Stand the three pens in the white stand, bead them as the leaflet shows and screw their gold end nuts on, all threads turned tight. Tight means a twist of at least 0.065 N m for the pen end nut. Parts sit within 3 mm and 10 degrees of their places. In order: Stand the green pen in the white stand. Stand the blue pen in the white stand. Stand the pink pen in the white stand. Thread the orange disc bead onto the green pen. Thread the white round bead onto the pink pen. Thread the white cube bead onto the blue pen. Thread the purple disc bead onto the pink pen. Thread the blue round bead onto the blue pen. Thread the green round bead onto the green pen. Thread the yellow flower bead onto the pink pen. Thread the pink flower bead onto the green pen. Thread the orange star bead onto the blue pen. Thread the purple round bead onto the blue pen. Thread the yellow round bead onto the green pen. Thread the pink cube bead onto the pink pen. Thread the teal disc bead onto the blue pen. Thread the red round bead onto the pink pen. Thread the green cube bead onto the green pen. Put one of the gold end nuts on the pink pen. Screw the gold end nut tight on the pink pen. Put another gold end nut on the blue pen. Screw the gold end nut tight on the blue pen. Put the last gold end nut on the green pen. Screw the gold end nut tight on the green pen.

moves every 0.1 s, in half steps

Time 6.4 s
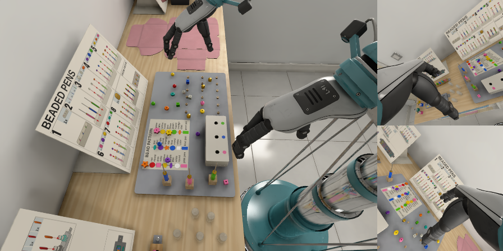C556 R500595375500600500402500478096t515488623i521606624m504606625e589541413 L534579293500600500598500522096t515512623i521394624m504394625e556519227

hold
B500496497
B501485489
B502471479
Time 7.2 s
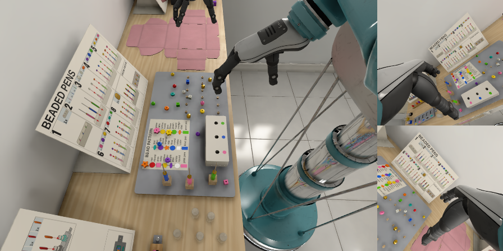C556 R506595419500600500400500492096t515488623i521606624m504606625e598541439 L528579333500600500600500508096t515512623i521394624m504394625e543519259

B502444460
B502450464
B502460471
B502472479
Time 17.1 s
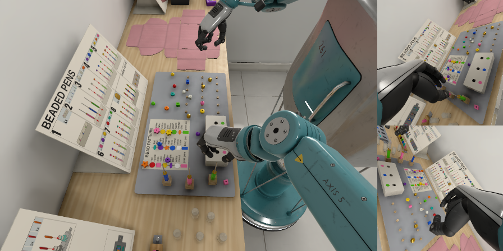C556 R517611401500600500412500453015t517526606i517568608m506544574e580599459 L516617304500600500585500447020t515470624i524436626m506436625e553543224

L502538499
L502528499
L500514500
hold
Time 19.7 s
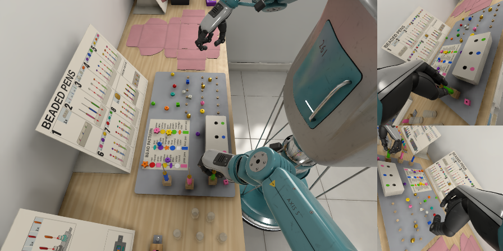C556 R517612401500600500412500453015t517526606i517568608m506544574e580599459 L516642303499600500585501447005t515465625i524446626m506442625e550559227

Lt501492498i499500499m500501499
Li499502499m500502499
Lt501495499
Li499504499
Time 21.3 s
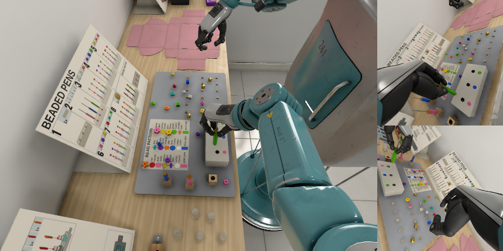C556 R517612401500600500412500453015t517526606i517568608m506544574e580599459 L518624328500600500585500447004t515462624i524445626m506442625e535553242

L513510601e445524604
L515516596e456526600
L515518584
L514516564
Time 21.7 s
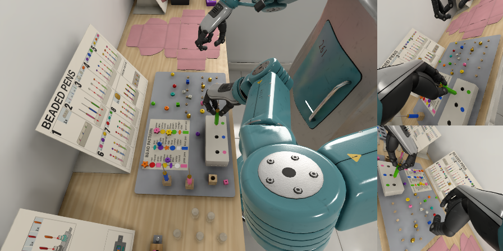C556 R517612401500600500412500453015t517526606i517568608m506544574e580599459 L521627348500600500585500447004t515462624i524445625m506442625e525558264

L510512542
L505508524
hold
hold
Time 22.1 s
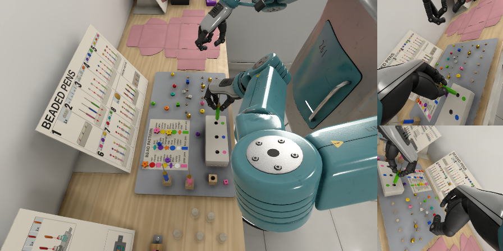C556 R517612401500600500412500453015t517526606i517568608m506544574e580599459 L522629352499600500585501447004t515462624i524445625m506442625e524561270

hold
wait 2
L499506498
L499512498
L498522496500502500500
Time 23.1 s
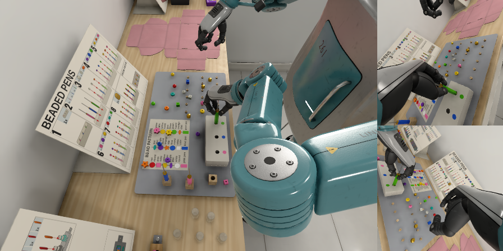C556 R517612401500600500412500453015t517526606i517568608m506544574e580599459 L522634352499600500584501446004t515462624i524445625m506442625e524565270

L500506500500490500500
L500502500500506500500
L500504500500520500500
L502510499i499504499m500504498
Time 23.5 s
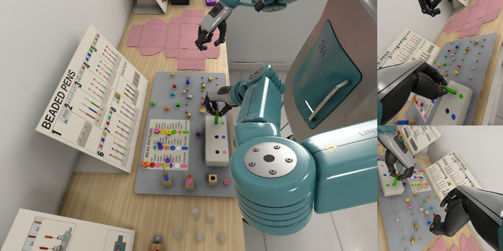C556 R517612401500600500412500453015t517526606i517568608m506544574e580599459 L522636351499600500583500444004t515462624i524445625m506442625e524565270

L503518501500500500500
L505522502500494500500m500503499
L505522502500492500500
hold
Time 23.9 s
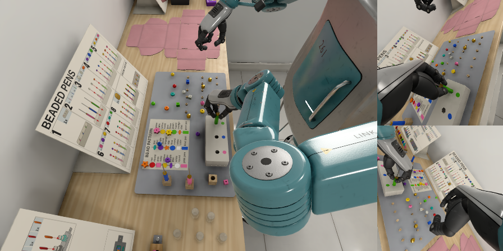C556 R517612401500600500412500453015t517526606i517568608m506544574e580599459 L523639352500600500583500445004t515462624i524445626m506442625e525568271

L502504499
hold
hold
hold
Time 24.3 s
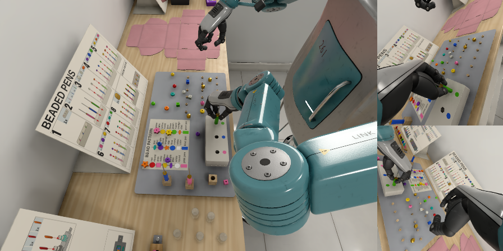C556 R517612401500600500412500453015t517526606i517568608m506544574e580599459 L523640352499600500584501446004t515462624i524445626m506442625e525569271

Lt500497499i500502499m500501499
Lt500499500i500501500m500501500
Lt500501500i500499500m500499500
Lt500502500i500498500m500498500
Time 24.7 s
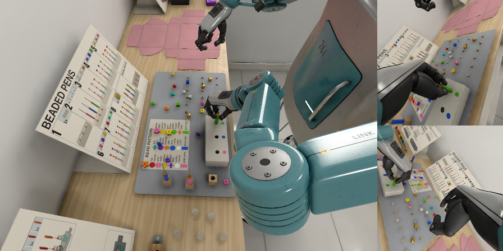C556 R517612401500600500412500453015t517526606i517568608m506544574e580599459 L523640352499600500584501446006t515464625i524444626m506441625e525569271

Lt500502500i500497500m500497500
Lt500503500i500497500m500497500
Lt500506500i499492500m500493500
Li499494500m500495500
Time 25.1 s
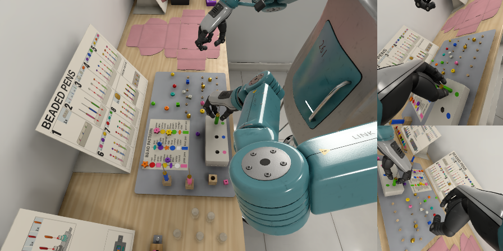C556 R517612401500600500412500453015t517526606i517568608m506544574e580599459 L523640352499600500584501446016t515468624i524438626m506436625e525569271

Lm500499500
hold
Lm500501500
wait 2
L500488500
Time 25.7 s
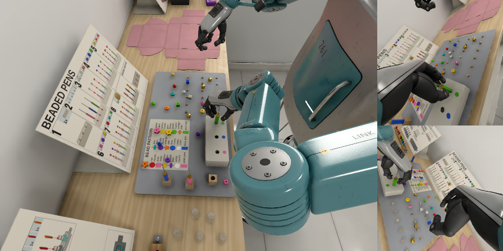C556 R517612401500600500412500453015t517526606i517568608m506544574e580599459 L523640352499600500584501446020t515470624i523436626m506436625e525569271

L500472500
L500448500e492462497
L498428501e491448496
L498416501e493442495
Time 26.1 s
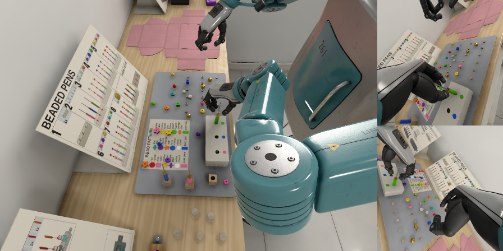C556 R517612401500600500412500453015t517526606i517568608m506544574e580599459 L523630352499600500584501446020t515470624i523436626m506435625e524562270

L498416496e496442491
L485426483e502446472
L467440465e512452452
L447456444e522460428
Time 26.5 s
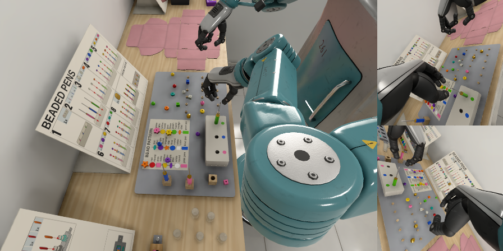C556 R517612401500600500412500453015t517526606i517568608m506544574e580599459 L519614348499600500584501446020t515470624i523436626m506435625e524550264

L435470428e532472417
L426486421e537482419
L426498419
L427508418
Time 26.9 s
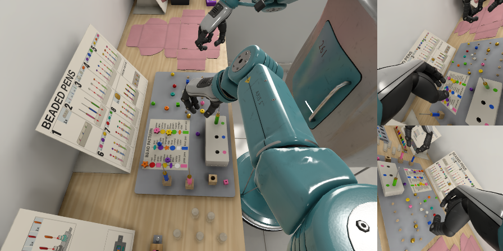C556 R517612401500600500412500453015t517526606i517568608m506544574e580599459 L505610332500600500584500446020t515470624i523436626m506435625e532546247

L427516418
L429524417
L433530420
L440536425e522506473
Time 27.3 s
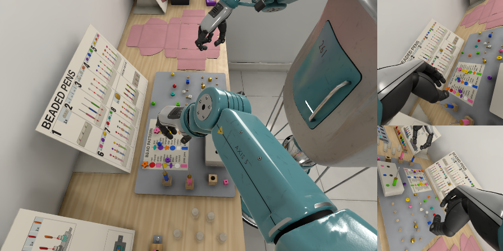C556 R517612401500600500412500453015t517526606i517568608m506544574e580599459 L490615315500600500584500446020t515470624i523436626m506435625e539548236

L449538434
L463528454
L479520472
L491508487
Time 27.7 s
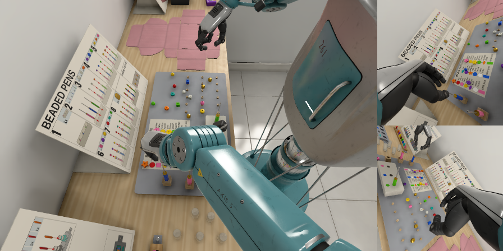C556 R517612401500600500412500453015t517526606i517568608m506544574e580599459 L482621304500600500584500446020t515470624i523436626m506435625e542550234

L497502495
hold
hold
L500512500
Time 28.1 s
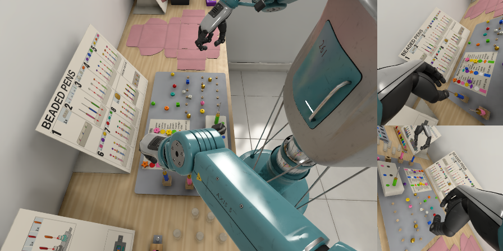C556 R517612401500600500412500453015t517526606i517568608m506544574e580599459 L481622303499600500584501446020t515470624i523436626m506435625e542550234

L500526500
L499546498500498500500
L499562498
L500570500
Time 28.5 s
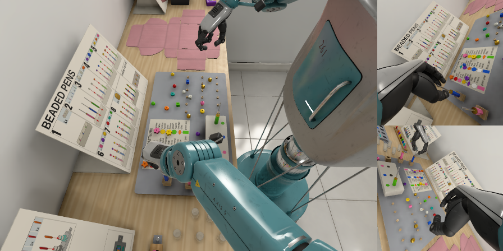C556 R517612401500600500412500453015t517526606i517568608m506544574e580599459 L481631303500600500585500447020t515470624i523436626m506435625e541555235

L500566500
L500550500e493522513
L500534500500500500500e494512510
L500516500e497506504
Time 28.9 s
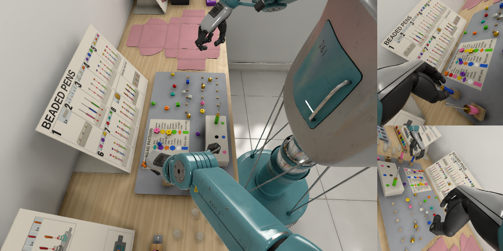C556 R517612401500600500412500453015t517526606i517568608m506544574e580599459 L481642303500600500585500447020t515470624i523436626m506435625e539560237

Le500504500
hold
Lt500497500i500504499m500502500
Lt500495500i500506499m500504500
Lt500495500i500506500m500504500
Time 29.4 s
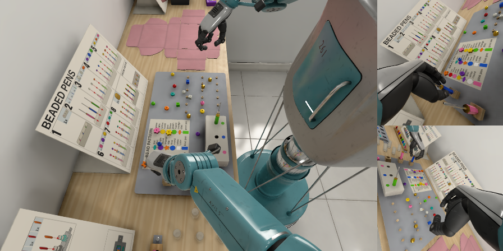C556 R517612401500600500412500453015t517526606i517568608m506544574e580599459 L481642303500600500585500447015t515468624i523439625m506437625e539561237

Lt500495500m500504500
Lt500495500i500504500m500504500
Lt500495500i500506500m500504500
Lt500500499m501500500
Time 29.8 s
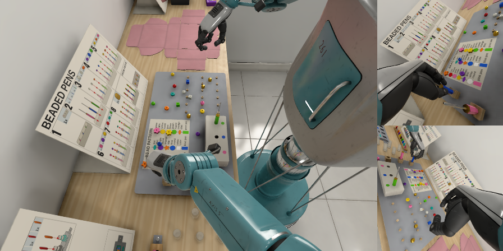C556 R517612401500600500412500453015t517526606i517568608m506544574e580599459 L481642303500600500585500447007t515464625i524443626m506441625e539561237

Lt500497499i500501499m500501499
Lt501493498i499501499m500503499
Lt501493498i500500499m500503499
hold
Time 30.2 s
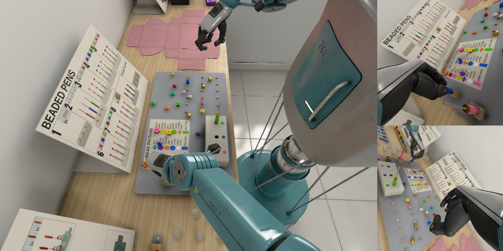C556 R517612401500600500412500453015t517526606i517568608m506544574e580599459 L481642303500600500585500447006t515463624i524444626m506441625e539561237

Lt500496499i500502499
hold
hold
L500488500t501495499
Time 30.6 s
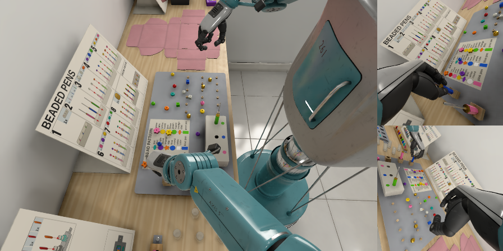C556 R517612401500600500412500453015t517526606i517568608m506544574e580599459 L481642303500600500585500447006t515463624i524444625m507441625e539561237

L500474500
L501454502
L507442505
L523436520t500494498
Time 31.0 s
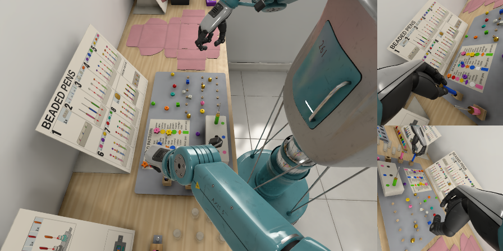C556 R517612401500600500412500453015t517526606i517568608m506544574e580599459 L482634304499600500585501447005t516463625i524444625m507441625e540556235

L545440536
L563454554
L574470563i499503499m499504498e488492513
L581490567
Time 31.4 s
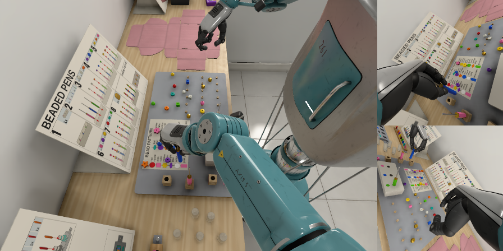C556 R517612401500600500412500453015t517526606i517568608m506544574e580599459 L494624314499600500585501447005t516462624i524444625m507441625e540553235

L582500569
L582510570
L580516570
L571520565e466530557
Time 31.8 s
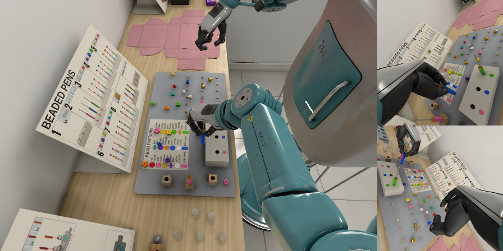C556 R517612401500600500412500453015t517526606i517568608m506544574e580599459 L511625328499600500585500447005t515462624i524444625m506442625e534559244

L562520556
L546516542
L529510526
L513504512
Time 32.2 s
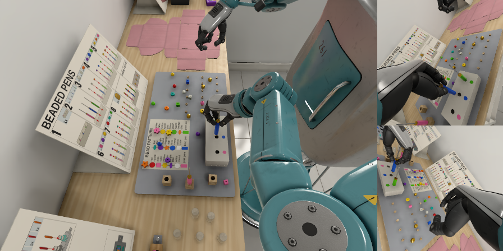C556 R517612401500600500412500453015t517526606i517568608m506544574e580599459 L521628338500600500585500447005t515462624i524444625m506442625e530564253

hold
hold
L499508498
L499516498
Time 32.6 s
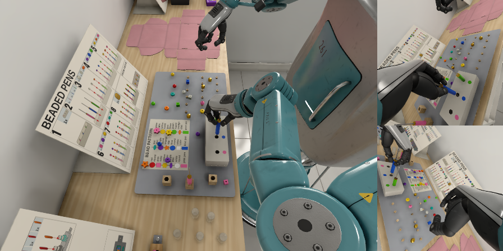C556 R517612401500600500412500453015t517526606i517568608m506544574e580599459 L522630338500600500585500447005t515462624i524444625m506442625e530565254

L500522500
L500526500500502500500
L500524500
L499518498500500500500
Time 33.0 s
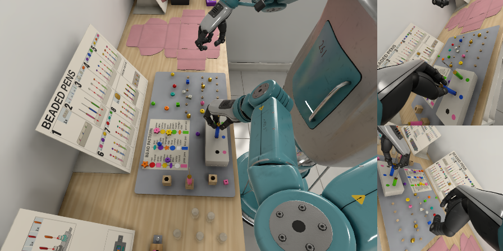C556 R517612401500600500412500453015t517526606i517568608m506544574e580599459 L522634338500600500584500446005t515462624i524444625m506442625e530568254

L500510500500494500500
L500504500500490500500
L500502500500504500500e500494500
L500504500500518500500e501484488
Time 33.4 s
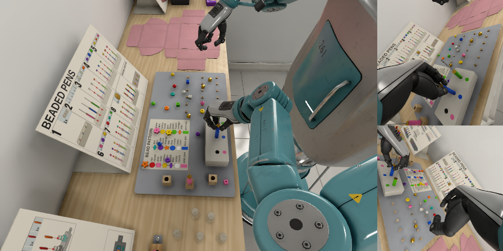C556 R517612401500600500412500453015t517526606i517568608m506544574e580599459 L522636338500600500585500447005t515462624i524444625m506442625e531569254

L500512500
L502518499500500500500
L502520499500494500500
L502520499500494500500
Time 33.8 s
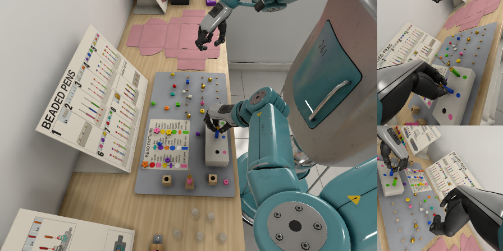C556 R517612401500600500412500453015t517526606i517568608m506544574e580599459 L522639338500600500583500444005t515462624i524444625m506442625e531570254

L502514499500496500500
hold
hold
Lt500496498m500502499
Lt500499500i500501500m500501500
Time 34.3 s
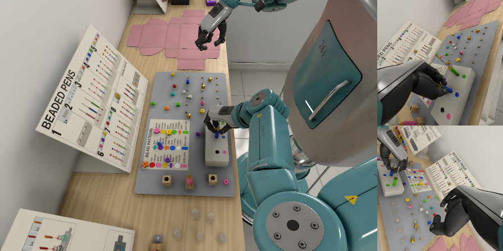C556 R517612401500600500412500453015t517526606i517568608m506544574e580599459 L522640338500600500584500446005t515462624i524444625m506442625e531572254

Lt500501500i500499500m500499500
Lt500501500i500498500m500498500
Lt500502500i500497500m500498500
Lt500502500i500497500m500497500
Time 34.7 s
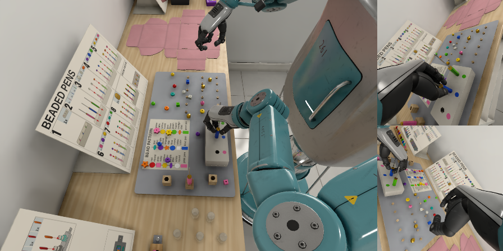C556 R517612401500600500412500453015t517526606i517568608m506544574e580599459 L522640338500600500584500446009t515465624i524442625m506440625e531572254

Lt500506500i500493500m500494500
hold
Li500496500m500498500
Lt500502500
hold
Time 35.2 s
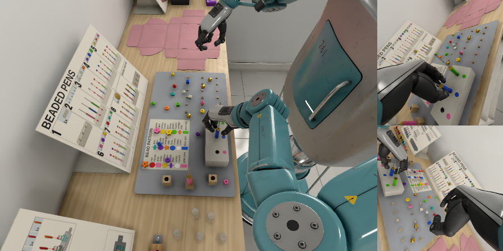C556 R517612401500600500412500453015t517526606i517568608m506544574e580599459 L522641338500600500584500446020t515470624i524436625m506436625e531572254

Lt500501500
hold
Lm501500501
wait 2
L500490500
L500474500
L500452500
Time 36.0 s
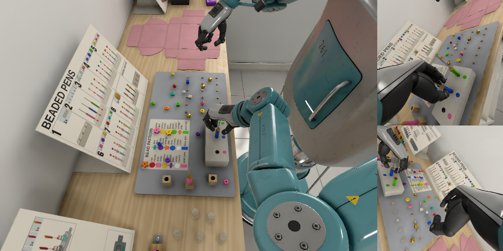C556 R517612401500600500412500453015t517526606i517568608m506544574e580599459 L522639338500600500584500446020t515470624i524436625m507436626e531570254

L500434500e491456496
L500422500e489446496
L499418498e492444493
L492424488e500446482
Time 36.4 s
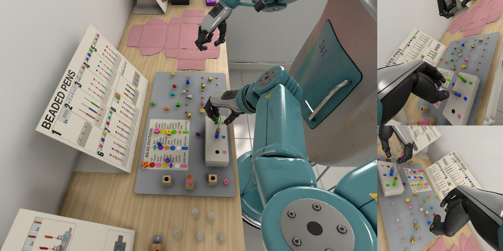C556 R517612401500600500412500453015t517526606i517568608m506544574e580599459 L522622338500600500584500446020t515471624i524436625m507436626e529560253

L484434477e510448470
L468450454
L453464434
L444486421
